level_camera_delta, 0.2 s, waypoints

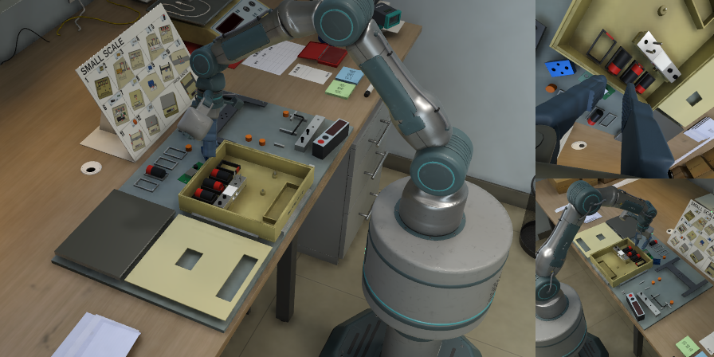R -141 1136 1397, -4 98 -21, -1 -21 -98, 30. Base. Camera 1259, 1 66 75, 100 -1 0

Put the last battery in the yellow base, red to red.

R481500504500462499503 B500499500
